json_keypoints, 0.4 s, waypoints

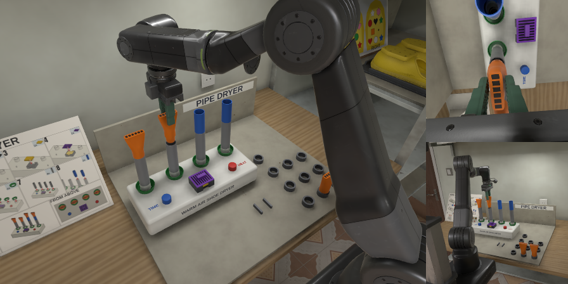R 641 158 303, 0 0 -100, -100 0 0, 22. Base. Camera 44 415 743, 64 -43 -63, -56 -83 0
{"arm": {"points": [641.1, 158.1, 423.3, 662.6, 158.4, 303.4, 620.3, 158.2, 303.3]}, "base": [0.0, 0.0, 0.000]}

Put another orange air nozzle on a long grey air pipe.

{"arm": {"points": [640.6, 157.8, 412.6, 659.2, 158.2, 292.7, 622.8, 158.1, 292.5]}}
